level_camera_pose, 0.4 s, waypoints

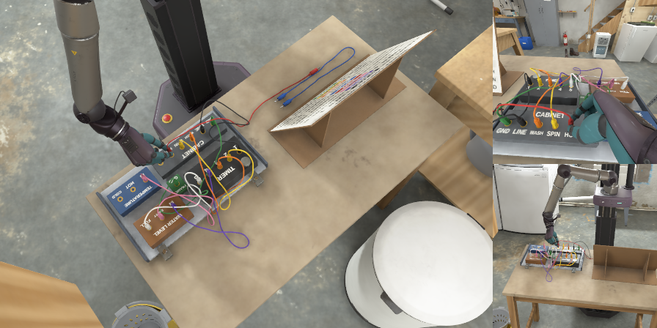R -278 1092 497, 49 83 26, 43 3 -90, 0, tips 14 37 125, 17 58 127, 7 45 64, -10 43 57, -21 42 52. Base. Camera 1149, -5 92 38, 100 5 0
R431773374549583526543503410000t500500500i500500500m500500500r500500500l500500500 B500500500

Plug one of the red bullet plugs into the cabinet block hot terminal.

Rt501511496i501489496r500500499
